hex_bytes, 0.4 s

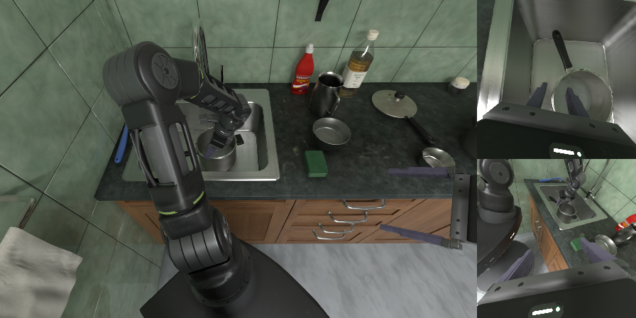R 327 430 204, -59 66 47, 27 -39 88, 110. L -115 678 529, -43 90 9, 20 0 98, 45. Camera 1505, 0 81 59, 100 0 0

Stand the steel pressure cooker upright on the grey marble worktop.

8008008008008008000007D27F589B800800800966
